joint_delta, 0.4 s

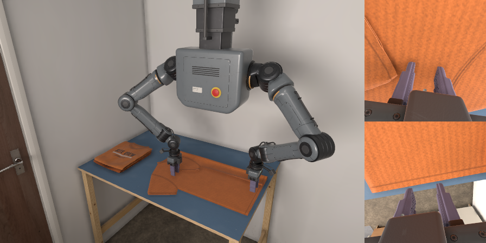R joints -43 44 -34 123 -3 -64 -33, 73 -222 82, 1 -1 -100, 100 0 1, 37. L joints -37 53 -45 112 -3 -51 -23, 37 267 28, 0 0 -100, -100 0 0, 34. Torso joints 636. Base. Camera -1041 -501 892, 78 51 -37, 54 -84 -1

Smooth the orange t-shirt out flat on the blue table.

R500500500500501500500500 L443556472557598507471500 B500500500
